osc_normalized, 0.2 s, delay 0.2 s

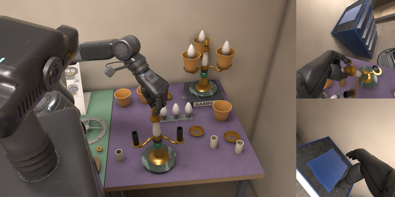R 337 -518 511, 0 0 -100, 100 0 0, 96, tips 15 -12 123, 21 106 124, 4 106 125, -13 107 122, -28 104 102. L 297 272 271, 0 0 -100, -50 86 0, 4, tips 4 -33 125, 27 -60 126, 6 -45 69, -10 -42 61, -21 -40 55. Base. Camera 91 -308 811, 24 74 -62, 93 -37 -8

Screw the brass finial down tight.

[0.000, 0.000, 0.000, 0.000, 0.000, 0.000, -1.00, 0.000, 0.000, 0.000, 0.000, 0.000, 0.000, 0.000, 0.000, 0.000, 0.000, 0.000, 0.000, 0.000, 0.000, 0.000, 0.002, -0.001, 0.000, 0.000, 0.000, 0.000, 0.87, -0.013, 0.019, -0.005, 0.009, -0.018, 0.000, 0.000, 0.000, 0.000, 0.000, 0.000, 0.000, 0.000, 0.000, 0.000, 0.000, 0.000, 0.000]
